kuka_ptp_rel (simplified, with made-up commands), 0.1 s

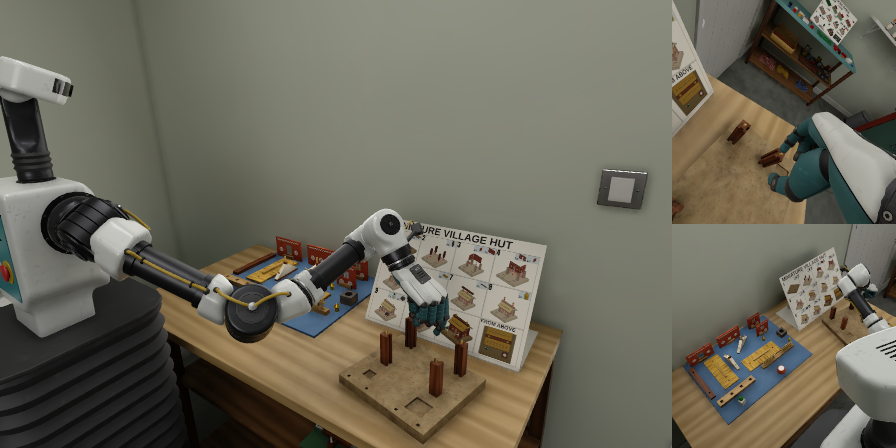R joints 33 53 73 10 -101 73, 411 -688 165, 1 2 -100, -12 -99 -2, 18, tips 15 23 125, 15 70 126, 7 43 74, -10 40 66, -21 39 60. Torso joints 323. Base. Camera -299 -1002 665, 75 57 -33, 59 -80 -5

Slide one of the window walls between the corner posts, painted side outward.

PTP_REL {A1 0.05, A2 -1.06, A3 3.10, A4 0.73, A5 -0.18, A6 -2.11}
GRIP(18.1)
